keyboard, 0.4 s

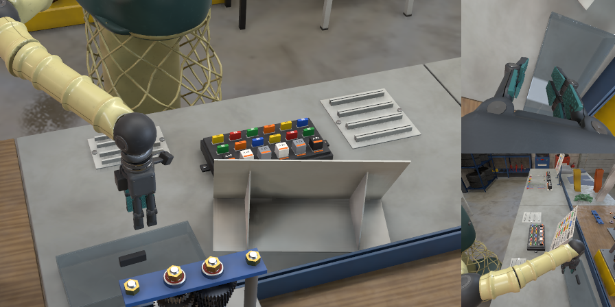R -170 1219 1188, 0 100 2, 36 2 -93, 46. Base. Camera 1336, 2 66 75, 100 -2 0

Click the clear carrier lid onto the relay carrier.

> a11 f16 s70 q1 B 0 0 -0.1
